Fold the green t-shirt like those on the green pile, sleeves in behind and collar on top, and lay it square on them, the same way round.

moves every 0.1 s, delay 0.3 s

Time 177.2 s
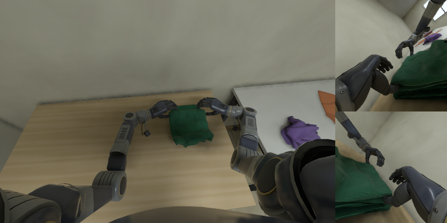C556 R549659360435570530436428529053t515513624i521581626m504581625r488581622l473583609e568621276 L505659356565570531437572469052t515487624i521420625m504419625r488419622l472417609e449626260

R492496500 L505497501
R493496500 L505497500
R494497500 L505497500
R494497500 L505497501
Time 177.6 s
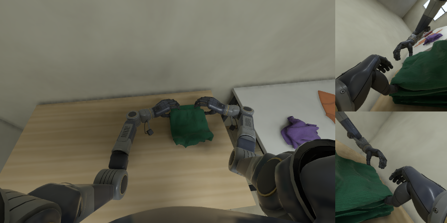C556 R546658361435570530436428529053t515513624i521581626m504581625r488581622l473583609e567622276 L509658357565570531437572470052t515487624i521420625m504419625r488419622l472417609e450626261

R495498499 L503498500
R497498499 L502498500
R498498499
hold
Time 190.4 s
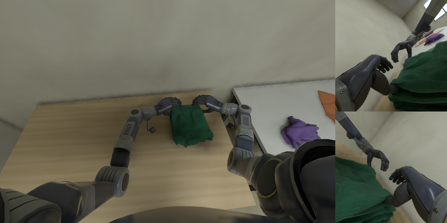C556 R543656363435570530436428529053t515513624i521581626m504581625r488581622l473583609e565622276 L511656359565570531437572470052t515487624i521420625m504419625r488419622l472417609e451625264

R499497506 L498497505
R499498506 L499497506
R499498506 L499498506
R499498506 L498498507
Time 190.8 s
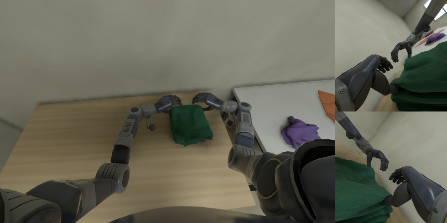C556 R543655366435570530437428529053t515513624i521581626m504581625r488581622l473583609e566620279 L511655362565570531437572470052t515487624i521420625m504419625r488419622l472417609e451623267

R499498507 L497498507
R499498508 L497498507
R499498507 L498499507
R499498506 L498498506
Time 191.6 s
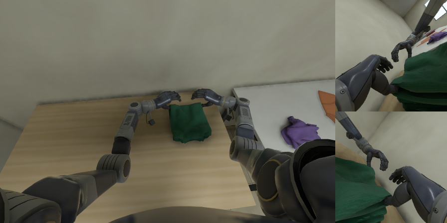C556 R543654372435570529437428529053t515513624i521581626m504581625r488581622l473583609e568617285 L510654368565570531437572470052t515487624i521420625m504419625r488419622l472417609e452620273

hold
R499499499
hold
hold
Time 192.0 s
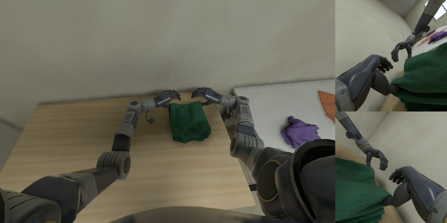C556 R543654374435570530437428529053t515513624i521581626m504581625r488581622l473583609e568615287 L510654370565570531437572470052t515487624i521420625m504419625r488419622l472417609e452619275

L499499499
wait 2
R499499500 L499499500
R499499501
R499499502 L498500502
R499500503500501500500 L498501503
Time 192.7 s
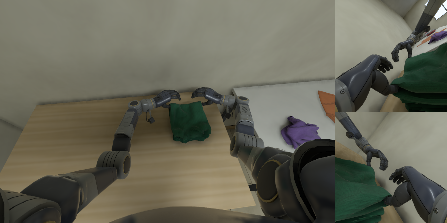C556 R543654375435570530437428529053t515513624i521581626m504581625r488581622l473583609e569615288 L510654370565570531437572470052t515487624i521420625m504419625r488419622l472417609e452619276

R499500504 L498500503
R500500503 L498500503
R500500502500501500500 L498501502
R501501501 L498501501
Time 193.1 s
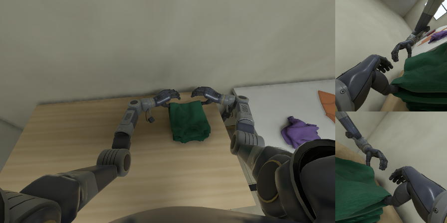C556 R543654376435570530437428529053t515513624i521581626m504581625r488581622l473583609e569614289 L510654372565570531437572470052t515487624i521420625m504419625r488419622l472417609e452618277

R502501500500501500500 L497501500
R503501499500502500500 L496501499
R504503498500503499500 L495503498
R505504498 L494504497
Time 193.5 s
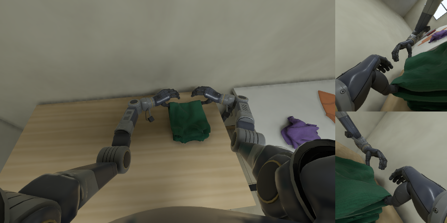C556 R544655378435569531437428530053t515513624i521581626m504581625r488581622l473583609e569612291 L509655373565570531437572470052t515487624i521420625m504419625r488419622l472417609e452617279

R506503499500502500500 L492503497
R506501499501503500500 L492502497
R506501498501503500500 L492501497
R506500498500502500500 L492500497
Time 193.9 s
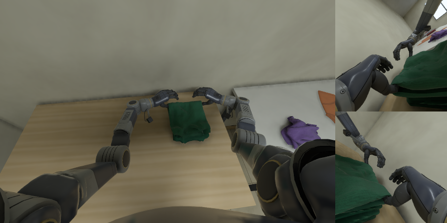C556 R546657378436570532438429532053t515513624i521581626m504581625r488581622l473583609e570613290 L507656373565570531437572470052t515487624i521420625m504419625r488419622l472417609e451617279

R506500497500502500500 L492500496
R506499497500502500500 L492500496
R506499497500502500500 L492500496
R507499496500502500500 L492500495
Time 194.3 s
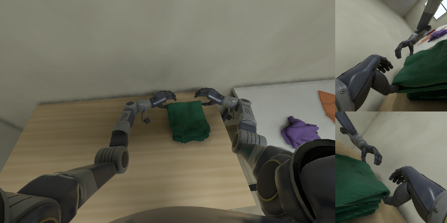C556 R549658378438570536439428534053t515513624i521581626m504581625r488581622l473583609e570614289 L503657372565570531437572470052t515486624i521420625m504419625r488419622l472417609e450618278

R508499495500503500500 L492499494
R508497495500503500500 L491497494
R508496495500503500500e504503492 L491497494
R508496495500503500500 L491496494
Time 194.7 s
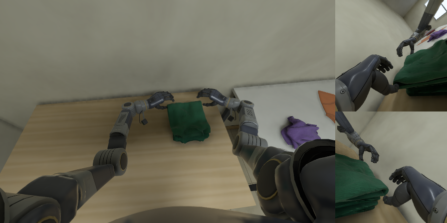C556 R553658376439569538441428537053t515513624i521581626m504581625r488581622l473583609e571615286 L500658370565570531437572470052t515486624i521420625m504419625r488419622l472417609e448619276

R506497496 L492496495
R504498497500501500500 L495498496
R502498498
L499499498
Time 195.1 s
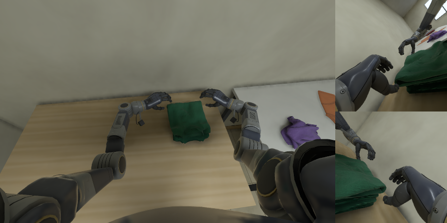C556 R556657375440569540442428539053t515513624i521581626m504581625r488581622l473583609e572617283 L497656369564570532437572470052t515486624i521420625m504419625r488419622l472417609e447620274

hold
hold
R499499496 L500498496
R499498493 L500498493
R500498487500501499500 L500499487500498500500
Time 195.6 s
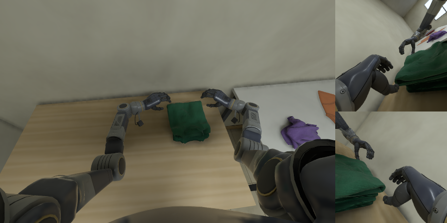C556 R557657375440569540443428539053t515513624i521581626m504581625r488581622l473583609e572617283 L496656368565570531437572469052t515486624i521420625m504419625r488419622l472417609e447621273

R502498482 L501499482500497500500
R502497478500501500500 L501498478500496500500
R502497476500502500500 L502498475500496500500
R503498473 L502498471500495500500
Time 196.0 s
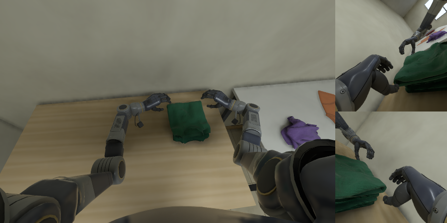C556 R558656372441570541442429540053t515513624i521581626m504581625r488581622l473583609e570619279 L496656365564570532438572469052t515486624i521420625m504419625r488419622l472417609e447623269

R504498471500501501500 L502498469501495499500
R503498469500502501500 L502499468501495499500
R503498469500502500500 L502498468500494500500
R503497469500501500500 L503498468500494500500
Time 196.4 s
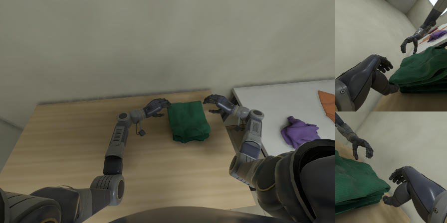C556 R559656362442570542443429541053t515513624i521581626m504581625r488581622l473583609e566624269 L497655355561570536440571464052t515486624i521420625m504419625r488419622l472417609e447628254

R503497470500501500500 L503498469500495500500
R503498473500502500500 L502499472500496500500
R503499475 L502499474500496499500
R503499478 L502499477500496500500
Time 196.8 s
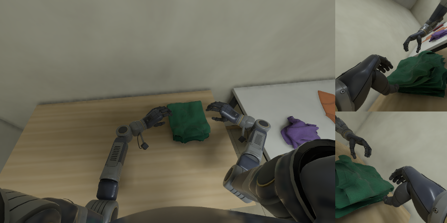C556 R561655349443570544445428543053t515513624i521581626m504581625r488581622l473583609e560628260 L498655341558570542443572460052t515486624i521420625m504419625r488419622l472417609e444629237

R502498482500501500500 L502499481500497500500
R501498487 L501499487500498500500
R501499491 L500499492
L500500495
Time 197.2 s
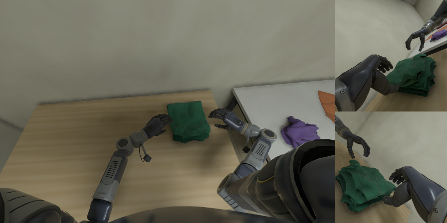C556 R562654338444570545446428544053t515513624i521581626m504581625r488581622l473583609e554629254 L498654330555570545446572456052t515486624i521420625m504419625r488419622l472417609e440628223

hold
hold
hold
hold
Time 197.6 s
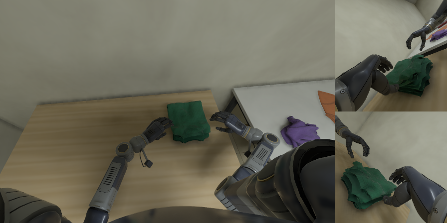C556 R563654334445570545446428544053t515513624i521581626m504581625r488581622l473583609e552629252 L499654326554570546447571455052t515486624i521420625m504419625r488419622l472417609e438627220

hold
L500499500
hold
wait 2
Lt505498501i500496501
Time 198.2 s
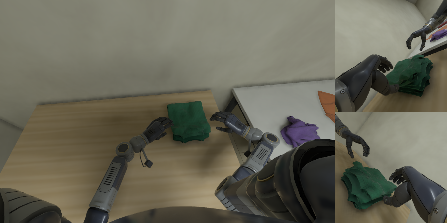C556 R563654334445570545446428544053t515513624i521581626m504581625r488581622l473583609e552629252 L499654327554570546447571455052t515486624i521420625m504419625r488419622l472417609e438627220

Lt529484499i501483499m500488502r500495500l500499500
Lt550461487i503462492m500462499r499483500l498493498
Lt550440469i504451481m500442487r497460494l493481493
Lt522431456i505456475m501444477r495447480l489467482
Lt492442460m501464478r496455477l491470480
Lt485466475i502489489m500486489l494479483
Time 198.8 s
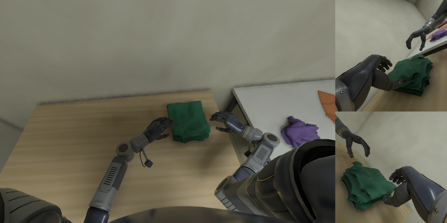C556 R563654334445570545446428544053t515513624i521581626m504581625r488581622l473583609e552629252 L499654327554570546447571455055t554464620i523393622m504395627r487409622l471414609e438627220

Lt491488490i501495494m500494494r499490491
Lt493497500i500497497l499496496
Rt504503501i500503500 Lt496498500
Rt528516499i501518498m500512502r499505500l499500500
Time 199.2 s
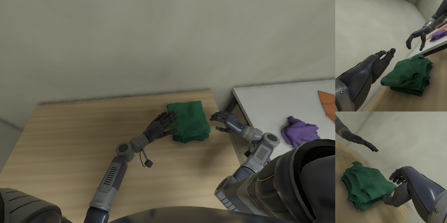C556 R563654334445570545446428544053t515513624i521581626m504581625r488581622l473583609e552629252 L499654327554570546447571455031t562400576i527359600m505349605r483358601l461381589e438627220

Rt549539487i503543488m500537499r499517500l497508498 Lr500500499
Rt550560469i504549480m500558487r497540494l493521493
Rt523570456i504542475m500558476r496553480l491527487
Rt495557460r496544477l491528481
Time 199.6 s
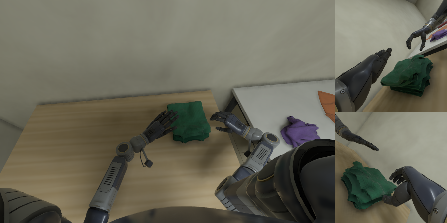C556 R563654334445570545446428544053t522516625i521585626m504583626r488582622l473583609e552629252 L499654327554570546447571455030t556396574i527356597m504347602r482355598l460377586e438627220

Rt484534476i502511490m500514489l494520484
Rt490512492i501505495m500505495r499510491l497511490
Rt493504499l499505494
R499500499t495502500 L500500499
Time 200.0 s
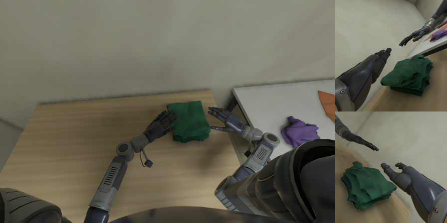C556 R563654334445570545446428544039t571589583i526639602m504649607r484635607l463610597e552629252 L499654327554570546447571455029t556396574i527356597m504347602r482355597l460377586e438627220

R498501498499499499500 L501501500499500501500
R497503498498498497500t498501499 L502503500498501502500
R496505498497497495500 L504505499497503504500
R495507498496495494500l500500501 L506508499496504506500
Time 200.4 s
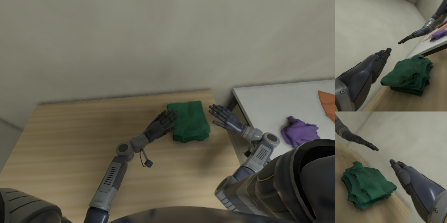C556 R563654334445570545446428544031t557603575i527643597m504653602r483645598l460622586e552629252 L499654327554570546447571455029t556396574i527356597m504347602r482355597l460377586e438627220

R494509498495494493500 L507509500495504507500
R493510497495494492500 L507510500494504507500
R493511497495494492500 L508511499494504508500
R492512497495494492500 L509512499494505508500
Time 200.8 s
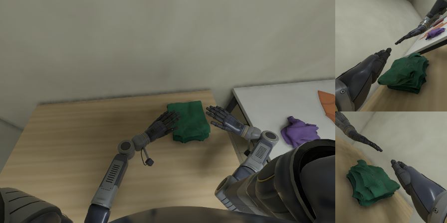C556 R561657333447575539439434545030t555604574i527644597m504654602r483645598l460623585e553629253 L501657327552575541441566454029t556396574i527356597m504347602r482355597l460377586e439627222

R492513496495494492500 L508513499494505508500
R493513496496495492500l500500499 L507513499495504507500
R494512496497496493500 L506512498496503506500
R495511496497496494500 L505512497497503505500
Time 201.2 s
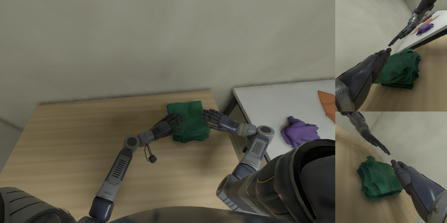C556 R558663332454584528428446543030t555604574i527644597m504654602r483645598l460623586e553629253 L504663326544584531430554453029t556396574i527356597m504347602r482355597l460377585e440628228

R497511497498497496500 L504510498498502503500
R498510497 L502510498499501502500
R499510496 L500510498
R500510496l500500501 L500510497
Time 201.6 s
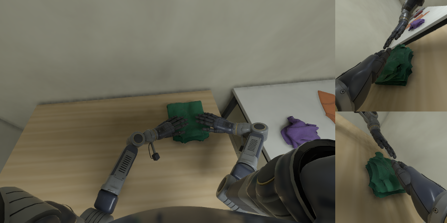C556 R556669331462590519419457541030t555604574i527644597m504654602r483645598l460622585e554629253 L507669326537590522423543453029t556396574i527356597m504347602r482355597l460377585e441629233

R500510497 L500510497
R500510497500500499500 L500510497
R500510497 L499510497
R499509497 L499510497
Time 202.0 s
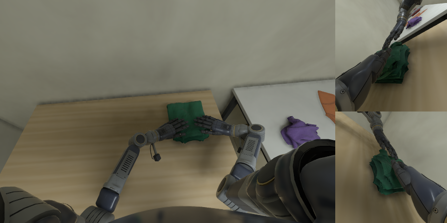C556 R556674329462591519419458540030t555604574i527644597m504654602r483645598l460623585e553629253 L508674325536591521422542454029t556396574i527356597m504347602r482355597l460377585e441629233

R500509497 L499509497
R500508497l500500499 L500508497
R500507497 L500507498
R500505498 L500506498
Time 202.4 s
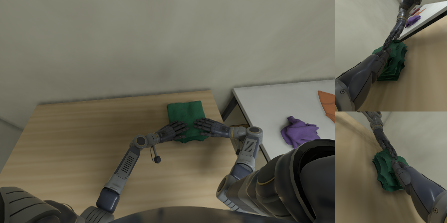C556 R556678329463591518418459540030t555604574i527644597m504654602r483645598l460623586e553629253 L508678324536591521422542454029t556396574i527356597m504347602r482355597l460377585e441629233

R500503498 L500503498
hold
R499501499 L499501499
hold
